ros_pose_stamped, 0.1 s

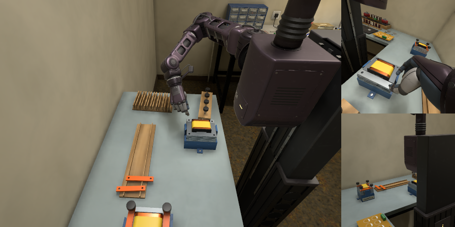R 267 -147 137, -41 4 -91, 3 100 3, 16, tips 12 19 104, 13 60 105, 5 36 62, -8 34 56, -18 34 49. Base. Camera 309 476 662, 3 -75 -66, -100 -5 1
pose: {position: {x: 0.2666, y: -0.1467, z: 0.1375}, orientation: {x: -0.012, y: -0.977, z: -0.019, w: 0.212}}
gripper: {position: 0.0164}
thumb: {thumb_x: 0.0123, thumb_y: 0.0189, thumb_z: 0.1044}
index: {index_x: 0.0129, index_y: 0.0596, index_z: 0.1049}
middle: {middle_x: 0.0048, middle_y: 0.0362, middle_z: 0.0624}
ring: {ring_x: -0.0083, ring_y: 0.0337, ring_z: 0.0556}
little: {little_x: -0.0184, little_y: 0.0336, little_z: 0.0491}
base: {forward: 0.0000, left: 0.0000, turn_left: 0.000}

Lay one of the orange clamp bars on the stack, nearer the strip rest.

pose: {position: {x: 0.3039, y: -0.1000, z: 0.1302}, orientation: {x: -0.020, y: -0.982, z: -0.019, w: 0.189}}
thumb: {thumb_x: 0.0125, thumb_y: 0.0192, thumb_z: 0.1044}
index: {index_x: 0.0124, index_y: 0.0597, index_z: 0.1049}
middle: {middle_x: 0.0047, middle_y: 0.0362, middle_z: 0.0625}
ring: {ring_x: -0.0083, ring_y: 0.0336, ring_z: 0.0556}
little: {little_x: -0.0181, little_y: 0.0337, little_z: 0.0483}
base: {forward: -0.0001, left: -0.0002, turn_left: 0.000}
